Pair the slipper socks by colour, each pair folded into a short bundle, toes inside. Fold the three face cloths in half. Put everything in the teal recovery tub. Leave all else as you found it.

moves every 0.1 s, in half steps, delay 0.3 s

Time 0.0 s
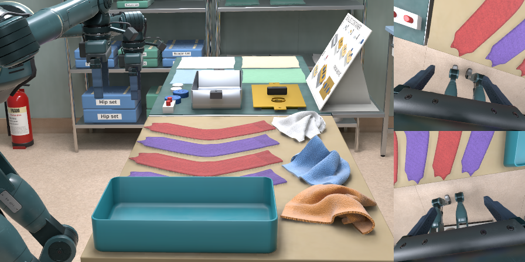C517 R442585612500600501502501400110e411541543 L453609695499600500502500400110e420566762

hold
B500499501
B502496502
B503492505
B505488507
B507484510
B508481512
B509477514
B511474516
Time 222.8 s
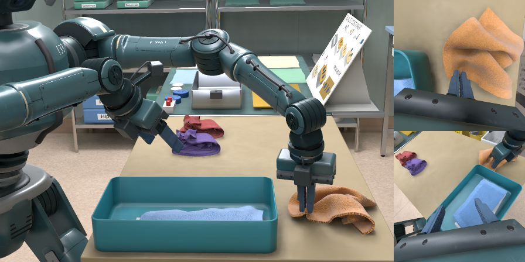C517 R484592533545575549573501432070e415551445 L555630536506598517594500465004e510556585

L499452510499510501500
L499452513499512501500e500466523
L499452516500516500500
L499454521500516500500
L497456523499516501500
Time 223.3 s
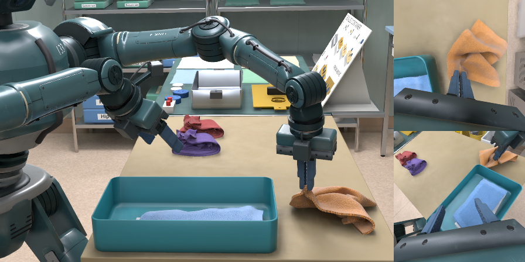C517 R484592533545575549573501432070e415551445 L555618538506599515591501459004e510549590

L499454524499516501500
L497454525499516501500
L499454527499514501500
L499456527499514501500
L497456525499516501500e493474530
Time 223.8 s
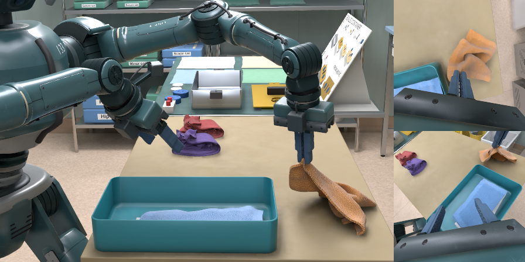C517 R484592533545575549573501432070e415551445 L555607542508599513585500447004e510541599

L497456525499516501500
L496454524500516500500
L493456524501518501500
L492454526500518503500
L492454526499518501500
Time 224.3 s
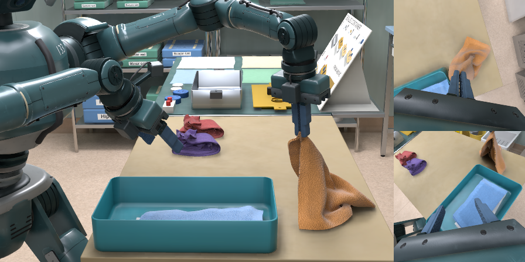C517 R484592533545575549573501432070e415551445 L555593550509599510576500435004e509535608

L489452526499518501500
L489454526500518500500
L487456524500518500500
L486456526500518503500e487480527
L483458526500518503500
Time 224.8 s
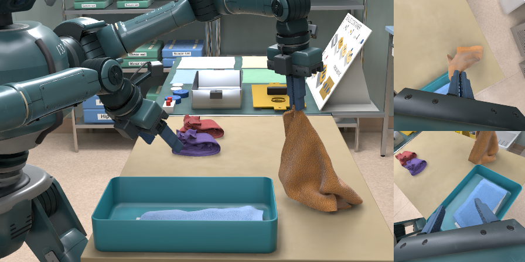C517 R484592533545575549573501432070e415551445 L552581557509599508564500423004e507530616

L483462526500518500500
L485466524500518500500
L485468524500518503500
L482470524500518503500
L480474523500516503500
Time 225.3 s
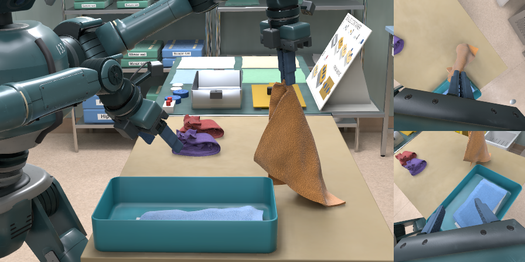C517 R484592533545575549573501432070e415551445 L548570563510599506550500413004e504526624

L479478524499516504500
L478480523499518504500
L476480524499518504500
L473480521500518506500
L472482523500516506500
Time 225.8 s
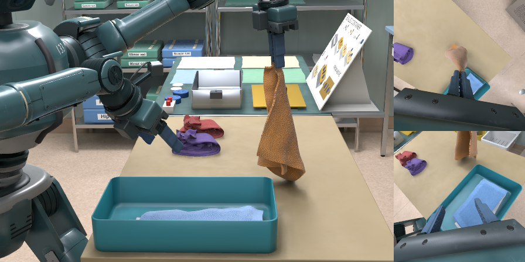C517 R484592533545575549573501432070e415551445 L543562570508600504536501407004e502526631

L470482521500516506500
L470484521499516504500e486498526
L468488521499518504500
L472490520499516504500
L475492517499514504500
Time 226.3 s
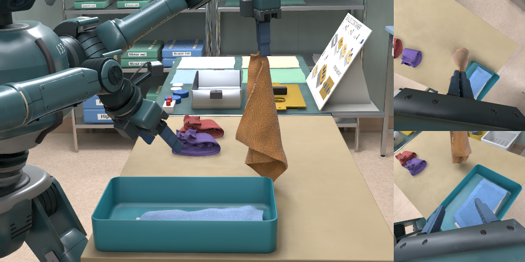C517 R484592533545575549573501432070e415551445 L536557576504600502520501402004e500526637

L479496513501510504500
L482496510500508503500
L484496507500508503500
L490498507
L494500503500502500500
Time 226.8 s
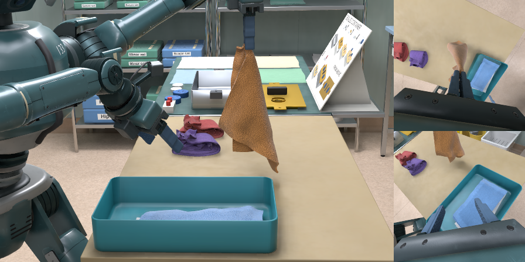C517 R484592533545575549573501432070e415551445 L529554581501600501507501400004e497527643

hold
hold
hold
hold
hold
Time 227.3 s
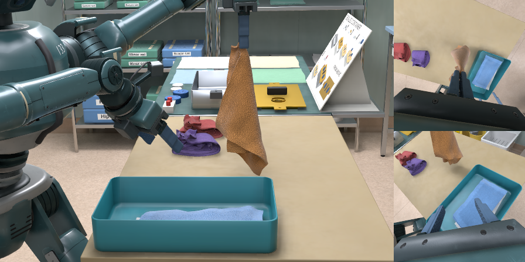C517 R484592533545575549573501432070e415551445 L527554582500600500503500400004e497528645

hold
hold
hold
hold
hold
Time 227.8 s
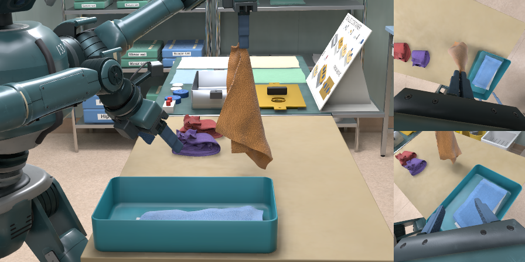C517 R484592533545575549573501432070e415551445 L527554582500600500503500400004e497528645

hold
hold
hold
hold
hold
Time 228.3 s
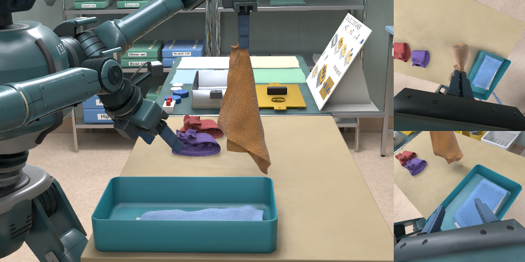C517 R484592533545575549573501432070e415551445 L527554582500600500503500400004e497528645

hold
hold
hold
hold
hold
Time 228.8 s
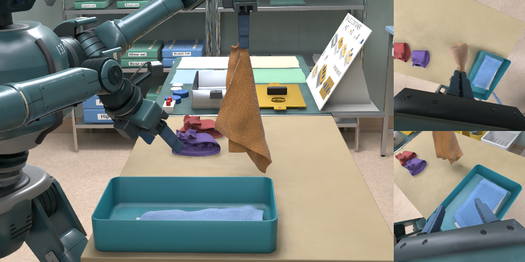C517 R484592533545575549573501432070e415551445 L527554582500600500503500400004e497528644

hold
hold
hold
hold
hold
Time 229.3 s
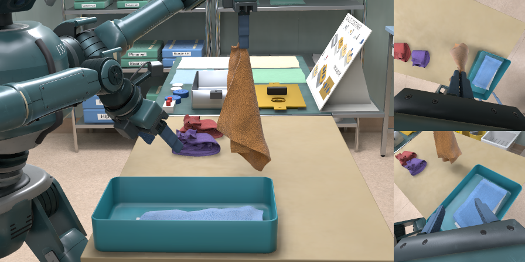C517 R484592533545575549573501432070e415551445 L527554582500600500503500400004e497528645

hold
hold
hold
hold
hold
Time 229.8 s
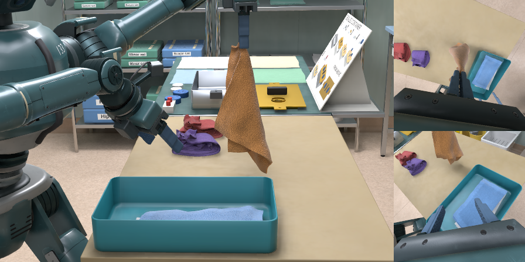C517 R484592533545575549573501432070e415551445 L527554582500600500503500400004e497528645

hold
hold
hold
hold
hold
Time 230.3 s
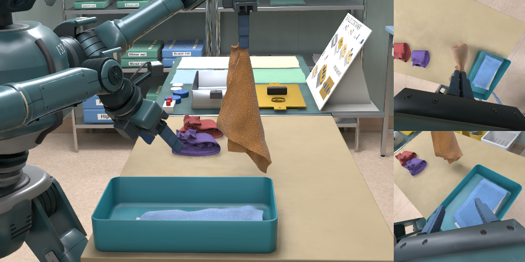C517 R484592533545575549573501432070e415551445 L527554582500600500503500400004e497528645

hold
hold
hold
hold
hold
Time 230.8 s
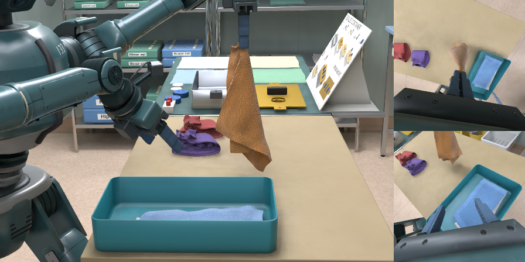C517 R484592533545575549573501432070e415551445 L527554582500600500503500400004e497528645

hold
hold
hold
hold
hold
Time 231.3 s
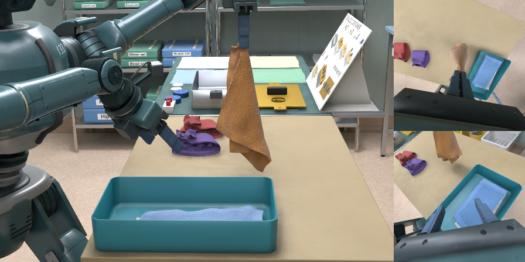C517 R484592533545575549573501432070e415551445 L527554582500600500503500400004e497528645

hold
hold
hold
hold
hold
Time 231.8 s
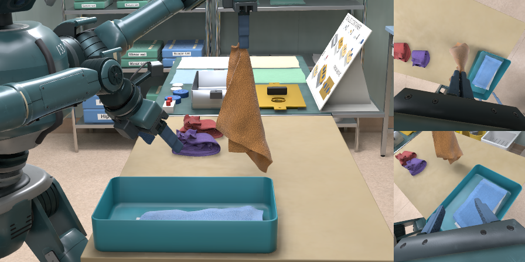C517 R484592533545575549573501432070e415551445 L527554582500600500503500400004e497528645

R501500501 L499500501500498500500
R503500506501502499500 L500500503500496500500
R506500508 L500500503500494500500
R507500513500502497500 L500500503500490500500
R509500514501504496500 L497500503500488500500
R510500518501504496497 L497500506500486500500
R513500518501504496500 L497498506500484500500
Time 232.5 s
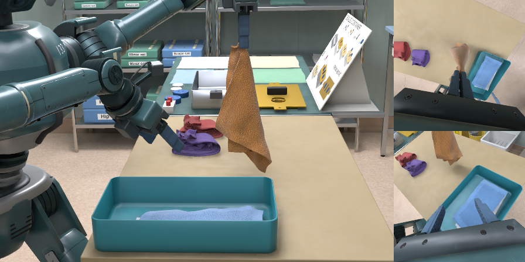C517 R484592534546574549572501431070e416552445 L527554582500600500506500400004e497528645

R514498520501504496500 L497500506500482500500
R513500521503506494500 L497500506500480500500
R513500521503506494500 L497500506500480500500
R513500521501504496500 L499500504500480500500
R516498521501504496500 L499500504500482500500
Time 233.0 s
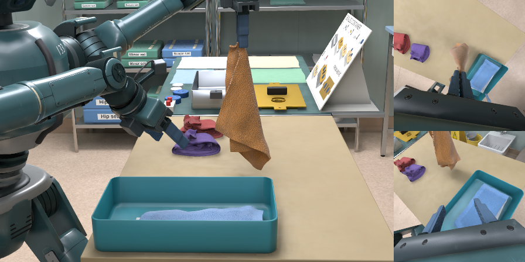C517 R487592539550572548570499428067e420551448 L526554583500600501520501402004e496528646

R516500521501506493500 L497500506500482500500e493494507
R514500520501506493497 L497500506499480501500
R513498521501506496500 L496498504499480501500
R513498521501506496500 L497500506500480500500
R513500521503504494500 L497500506500480500500
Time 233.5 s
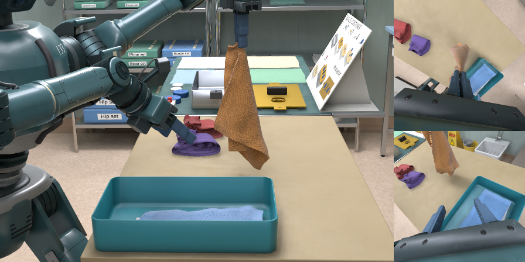C517 R491592544556568547566497425067e426552452 L525554585500600501537501407004e495528647

R513500521503504494500 L497500506500482500500
R514500520503506494500 L497500506500482500500
R514498523501506496500 L497500506500480500500
R514498523501504496500 L497500506500480500500
R513498521503504494497 L497500506500482500500
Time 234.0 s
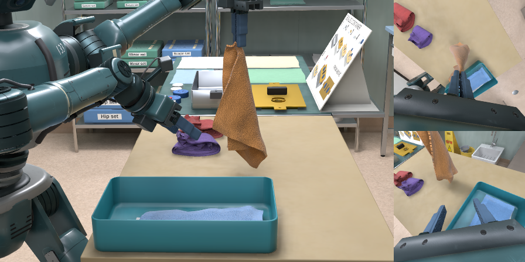C517 R495592550561565545563496422064e431554456 L524554586499600500553501415004e494528649

R514500520503506494500 L497500506500482500500
R514500520501506496500 L497500506500480500500
R513500521500504494500 L497500506500480500500
R513498521501504493500 L497500506500482500500
R513500521503506494500 L496498504500482500500
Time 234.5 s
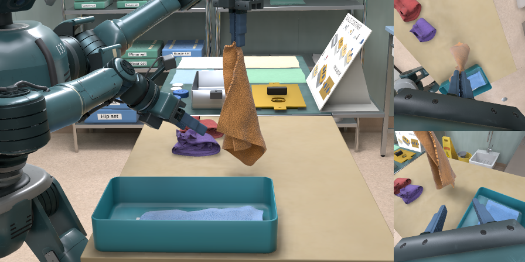C517 R498592556566561543558494419061e436556461 L524554588499600500567501426004e494528650

R513500521501506496497 L497498506500480500500
R513500521501504496500 L497500506500480500500
R514498520503504494500 L497500506500480500500e493496507
R514498520503506494500 L497500506500482500500
R513500521501506496500 L497500506500482500500
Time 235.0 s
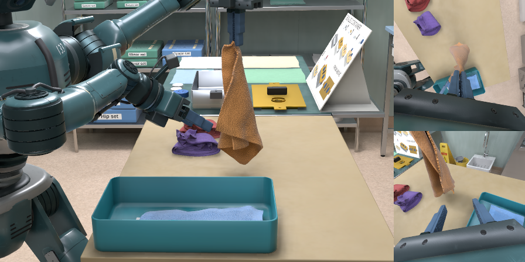C517 R502591561571558541554493416059e440558467 L523554589499600500579501439004e493529651

R513500521501506496500 L497502506500480500500
R513500521503504494500 L499500504500480500500
R513500521503504494500 L499500504500480500500
R513500518501504496497 L497500506500482500500
R511498520501504496500 L497500506500482500500
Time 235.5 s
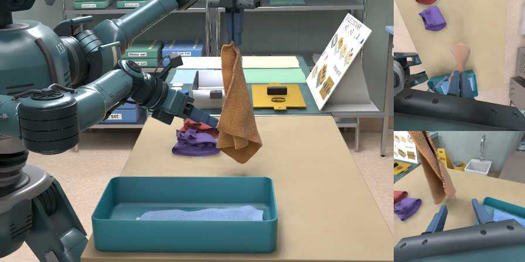C517 R506591567575554538550492414058e444560474 L522554591499600500589501454004e492529653

R511498517501504496500 L497498506499484499500
R509500514501504496500 L499500504500486500500
R509500511501504496500 L499500504500490500500
R506500508 L499500501500492500500
R504498507 L499500501500494500500
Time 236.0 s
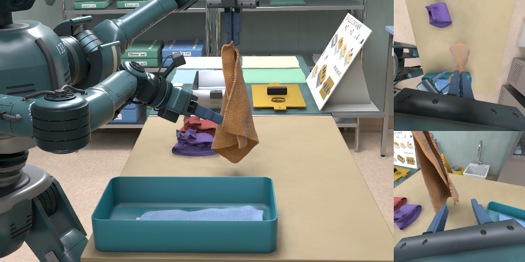C517 R509591572579550536546491412055e447562479 L522554592500600500595500470004e491529654

hold
L500500500
hold
hold
hold
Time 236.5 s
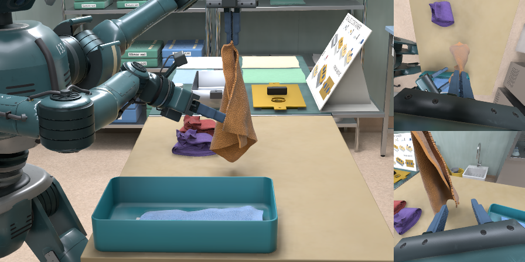C517 R510591575580548535544491411055e448563482 L521554593499600500597501476004e491529654

hold
hold
hold
hold
hold
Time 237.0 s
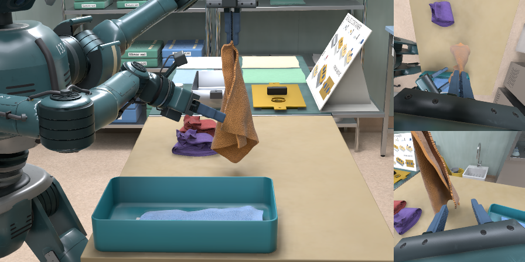C517 R510591575580548535544491411055e448563482 L521554593499600500597501476004e491529654

hold
hold
hold
hold
hold
